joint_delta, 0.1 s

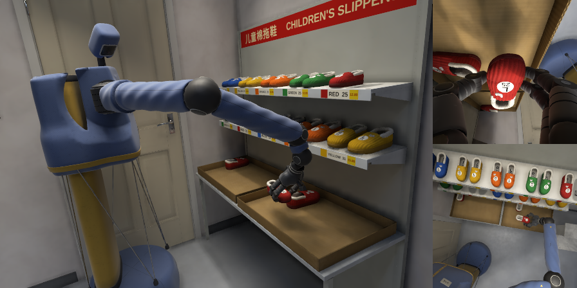R joints 93 59 -123 75 -52 39 -71, 776 -533 151, -3 53 -85, -100 -4 1, 63, tips 0 -44 176, 15 43 178, -15 42 178. Torso joints 667. Base. Camera 172 -1548 729, 27 93 -26, 95 -31 -9

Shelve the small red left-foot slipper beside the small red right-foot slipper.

R529545528532477476560485t500517496i500484497m500484497 B500500500
